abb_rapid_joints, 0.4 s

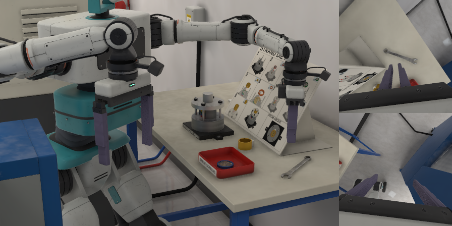R joints 111 57 -94 89 -79 103 -147, 480 -345 226, 0 0 -100, 0 -100 0, 128. L joints 92 35 -94 67 93 -88 63, 578 255 88, -1 0 -100, 50 -86 0, 19. Torso joints 283. Base. Camera 1292 -1182 706, -60 73 -32, 78 63 -2
T_ROB_R: MoveAbsJ [110.8,56.6,-94.3,89.1,-78.7,103.1,-146.6], vmax, fine, tool0;
T_ROB_R: g_MoveTo 128.0;
T_ROB_L: MoveAbsJ [92.2,34.5,-94.1,67.3,93.1,-88.3,62.9], vmax, fine, tool0;
T_ROB_L: g_MoveTo 18.8;
Set_torso [282.8];
Set_base [0.0,0.0,0.0];

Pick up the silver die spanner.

T_ROB_R: MoveAbsJ [110.7,56.7,-94.3,89.2,-78.7,103.0,-146.6], vmax, fine, tool0;
T_ROB_L: MoveAbsJ [90.5,29.2,-96.6,55.0,94.1,-85.2,103.4], vmax, fine, tool0;
Set_base [-0.1,-0.1,0.0];
